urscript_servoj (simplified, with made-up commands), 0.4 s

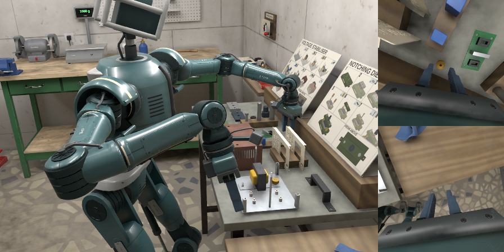R joints 80 74 -68 118 -104 93 22, 444 -354 1052, 33 -11 -94, 31 -93 21, 27. L joints 79 61 -89 76 -93 80 -127, 503 437 898, 0 0 -100, -62 78 0, 38. Torso joints 415. Base. Camera 576 -1027 1524, -31 87 -38, 95 32 -4
right: servoj([1.4023, 1.2916, -1.1836, 2.0668, -1.8123, 1.6203, 0.3762])
right: rq_move(192)
left: servoj([1.3754, 1.0719, -1.5524, 1.3235, -1.6272, 1.4032, -2.2146])
left: rq_move(168)
set_torso([0.415])
set_base([0.000, 0.000, 0.0000])

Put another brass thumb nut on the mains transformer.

left: servoj([1.3154, 1.0487, -1.5607, 1.2847, -1.6342, 1.3297, -2.2281])
set_base([0.000, 0.000, 0.0001])
